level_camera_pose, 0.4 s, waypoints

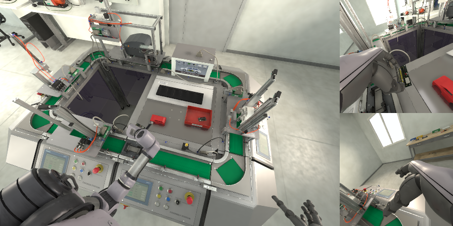R 471 586 -58, 15 51 84, 99 -3 -16, 96, tips 15 -12 123, 26 105 124, 5 106 125, -16 106 122, -40 102 103. L -208 754 318, 3 92 38, 94 10 -33, 30, tips 15 -15 124, 23 -75 125, 5 -45 63, -12 -43 56, -28 -40 51. Base. Head 36 60. Camera 885, 0 87 50, 100 0 0
R618647235515551584599497484096t500500500i500500500m500500500r500500500l500500500 L448688330503592538594510467030t500500500i500500500m500500500r500500500l500500500 B500500500 E500500

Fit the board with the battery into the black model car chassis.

R618646235515551584599497484096 L448688330503592538594511467015t502485498i499515497 B484465558
